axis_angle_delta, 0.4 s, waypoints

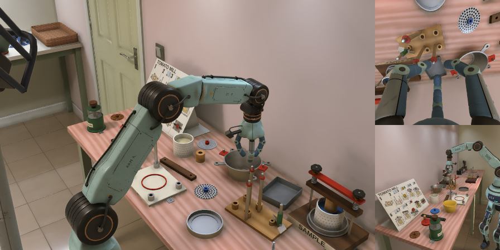R 272 -528 235, 3 -2 -100, 99 -16 3, 31, tips 0 -23 146, 21 12 147, -20 12 147. Base. Camera -914 -175 1043, 87 -9 -49, -11 -99 0

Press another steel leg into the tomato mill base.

position: -0.8 -0.9 -0.7; rotation: 0.58 0.79 -0.22 1.7; gripper: 3.1; index: 0.0 0.0 0.0; middle: 0.0 0.0 0.0
base: 0.0 0.0 0.0
